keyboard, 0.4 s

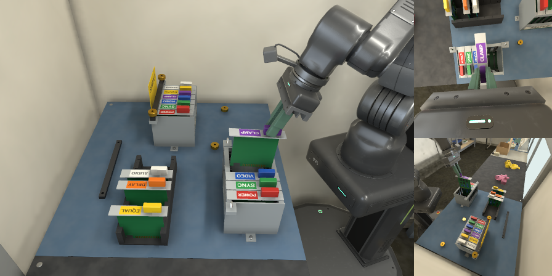R 142 409 520, -37 93 1, 2 0 100, 12. Camera 650, 0 64 77, 100 -1 0

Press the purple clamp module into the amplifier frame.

> d3 f10 x12
